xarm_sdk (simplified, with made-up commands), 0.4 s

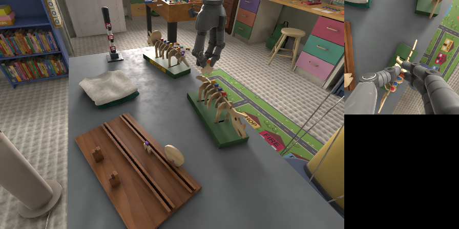R 662 -249 204, -5 -1 -100, -86 -51 5, 2, tips 0 -13 176, 15 9 177, -15 13 178. Camera 913 324 500, -17 -72 -67, -98 21 2
arm.set_servo_cartesian([662.0, -248.6, 204.1, 177.2, 0.7, -59.3])
arm.set_gripper_position(10)
arm.move_thumb(0.0, -13.4, 176.5)
arm.move_index(15.2, 8.5, 177.0)
arm.move_middle(-15.2, 13.2, 178.5)

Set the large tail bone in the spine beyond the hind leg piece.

arm.set_servo_cartesian([648.3, -285.1, 175.4, 176.5, 0.7, -52.3])
arm.set_gripper_position(1)
arm.move_thumb(0.0, -9.5, 174.6)
arm.move_index(15.2, 8.3, 176.9)
arm.move_middle(-15.2, 8.1, 177.1)
